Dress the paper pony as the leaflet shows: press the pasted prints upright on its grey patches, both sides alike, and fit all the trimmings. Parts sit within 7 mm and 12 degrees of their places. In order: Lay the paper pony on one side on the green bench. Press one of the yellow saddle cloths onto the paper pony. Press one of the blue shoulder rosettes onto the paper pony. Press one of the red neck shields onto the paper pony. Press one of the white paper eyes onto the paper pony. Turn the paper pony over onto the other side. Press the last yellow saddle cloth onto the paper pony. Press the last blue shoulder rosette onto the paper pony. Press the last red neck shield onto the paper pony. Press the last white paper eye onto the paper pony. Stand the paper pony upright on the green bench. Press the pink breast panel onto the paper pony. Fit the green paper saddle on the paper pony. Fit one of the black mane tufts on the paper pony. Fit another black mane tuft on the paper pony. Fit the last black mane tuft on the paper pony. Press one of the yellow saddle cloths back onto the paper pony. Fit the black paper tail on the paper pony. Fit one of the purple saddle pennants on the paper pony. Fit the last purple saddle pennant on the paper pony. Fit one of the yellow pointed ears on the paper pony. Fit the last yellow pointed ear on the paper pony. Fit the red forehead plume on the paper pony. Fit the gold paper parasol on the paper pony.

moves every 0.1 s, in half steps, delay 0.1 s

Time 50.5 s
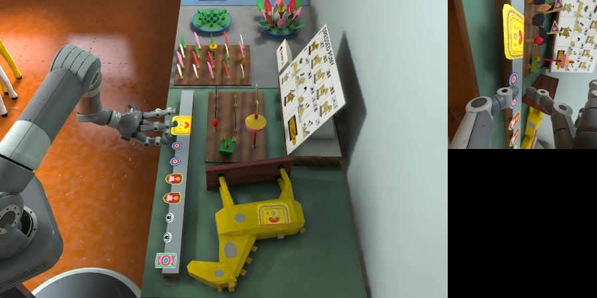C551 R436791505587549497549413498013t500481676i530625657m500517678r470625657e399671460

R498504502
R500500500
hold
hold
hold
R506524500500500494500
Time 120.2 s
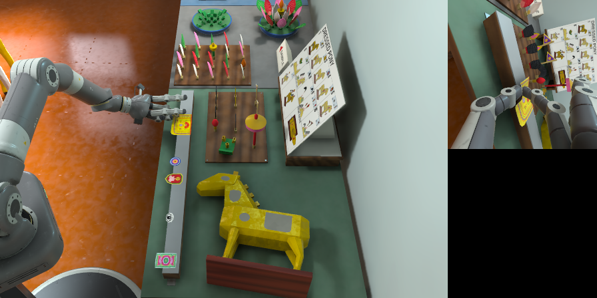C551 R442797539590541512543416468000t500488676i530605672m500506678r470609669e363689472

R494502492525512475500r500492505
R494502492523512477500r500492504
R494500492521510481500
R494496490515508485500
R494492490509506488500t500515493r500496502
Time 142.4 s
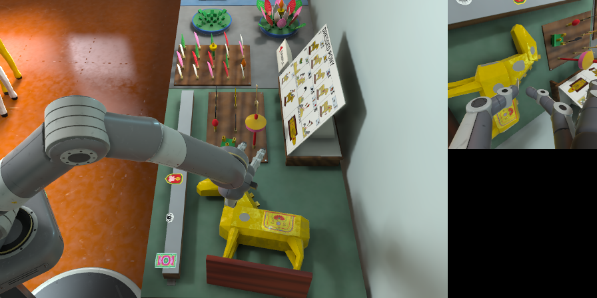C551 R503764430511589543534456583013t500481676i530625657m500517678r470625657e431634370

R513532473523484487500
R509524478519488487500
R503518486514490491500
R502512490510494492500
hold
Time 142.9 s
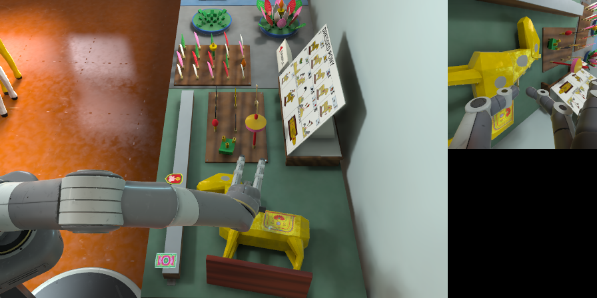C551 R507771424511578561516438577013t500481675i530625657m500517678r470625657e437649346

R498502500
hold
Rt500500501
hold
R498504500
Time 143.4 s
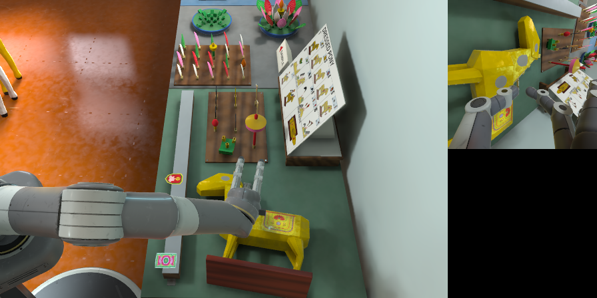C551 R507772423512577563514436575013t500481675i530625657m500517678r470625657e437651343

R498516500
R498528498
R500528496
R500522496496500502500
R498512494488500501500
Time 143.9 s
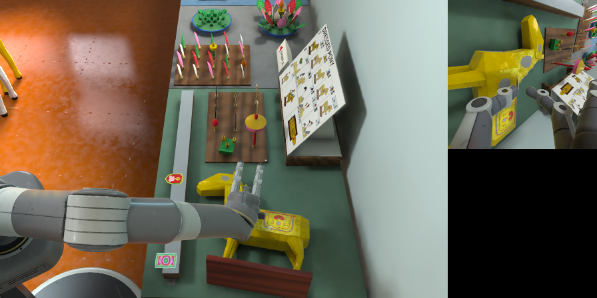C551 R507777423512577563514436575013t500481676i530625657m500517678r470625657e438655342

R498506496482500503500
R498504494476500505500t500500499
R498506492470500507500
R498506492468500507500
R498506496468500507500
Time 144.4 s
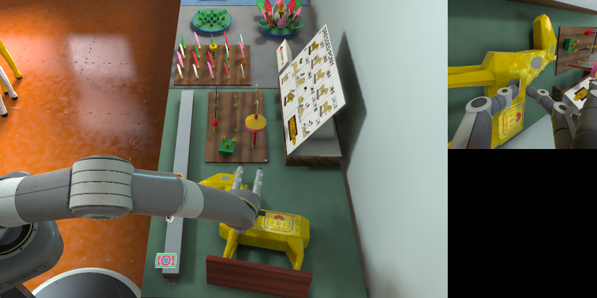C551 R507780421509587548517451586013t500481676i530625657m500517678r470625657e439648358

R498508496466500506500
R500508498466500506500
R500508500466500506500
R500508500466500506500
R500508502468500507500
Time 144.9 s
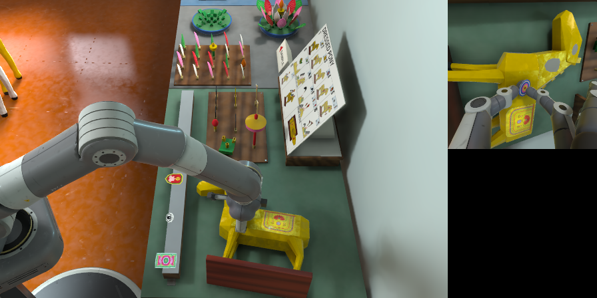C551 R506782419503598520519479596013t500481675i530625657m500517678r470625657e438644383

R500506504468500507500t500500501
R500506502470500505500
R500504502474500505500
R500504500476500505500
R500504500478500503500
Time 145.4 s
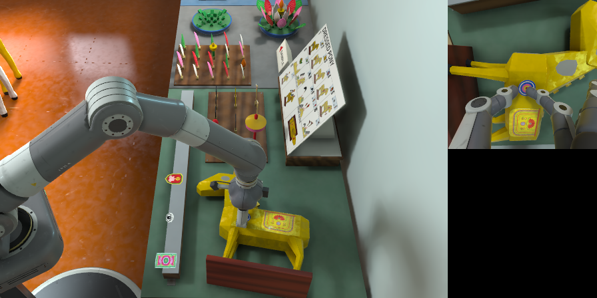C551 R506783419498600493519507598013t500480676i530625657m500517678r470625657e437648403

R500504500480500503500
R500504502480500503500
R500508502482500503500
R498508500488500503500
R498508496494500502500
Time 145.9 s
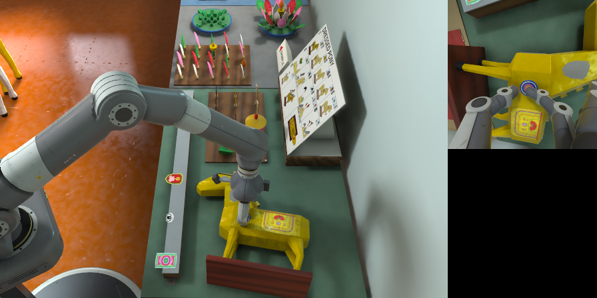C551 R506784419495597475519525595012t500481676i530625657m500516677r470625657e436654414

Rm500502502
hold
Rm500503502
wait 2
Rm500504502
hold
Rm500504503
hold
R498508496m500505503
hold
R498502496t500495499m500511502
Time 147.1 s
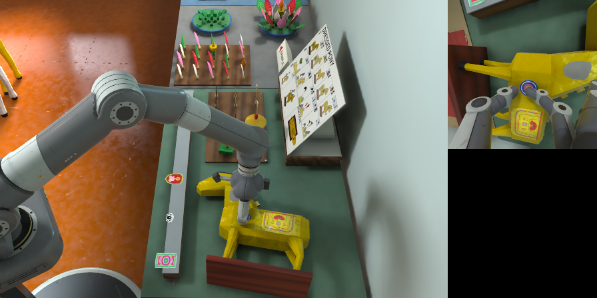C551 R506783419495596473519527594012t500481676i530625657m500516678r470625657e436655416

R498478498t500490499m500518502
R498448498498500498500t500491500m500519502
R492420490492502490500m500508499
R487408479487504483500t500497500m500498498
R483402473485504477500m500494499
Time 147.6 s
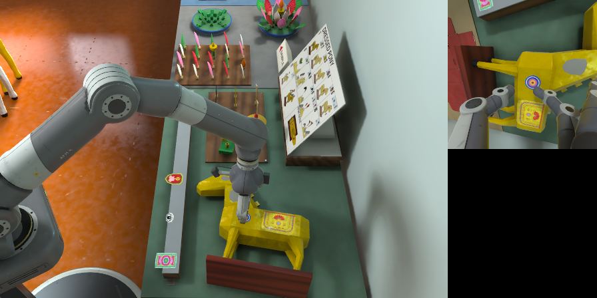C551 R506773418498596471520529593037t500472676i530625657m500533680r470625657e431648415

R483400473485504473500
R481398477485502471500
R481400485485502469500
R480402495490502465500e407442512
R480408507494502464500
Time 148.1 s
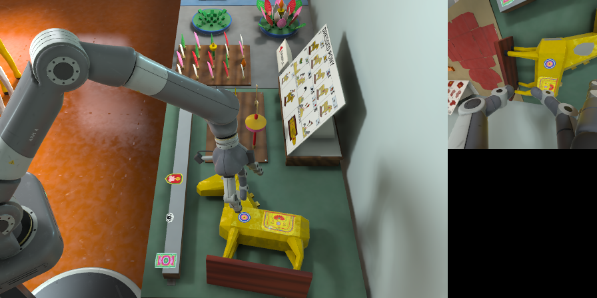C551 R502746411521589459531533589033t500471676i530625657m500527679r470625657e409627417

R479420523500502464500
R478436537506500466500
R478456551511500468500
R475474559517500471500
R473494565523500473500
